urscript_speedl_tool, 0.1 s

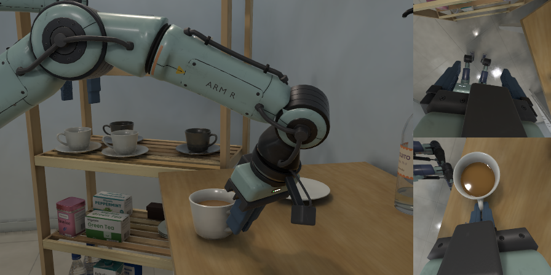R 53 274 595, -31 85 43, 80 0 59, 7. L -312 116 975, 0 100 0, 82 0 -58, 94. Camera 320, 0 22 98, 100 0 0

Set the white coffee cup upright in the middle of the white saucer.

speedl(in_tool([0.026, 0.000, -0.042, 0.00, 0.00, 0.00]), a=5) # right
rq_move(255) # right
speedl(in_tool([0.000, 0.000, 0.000, 0.00, 0.00, 0.00]), a=5) # left
rq_move(0) # left
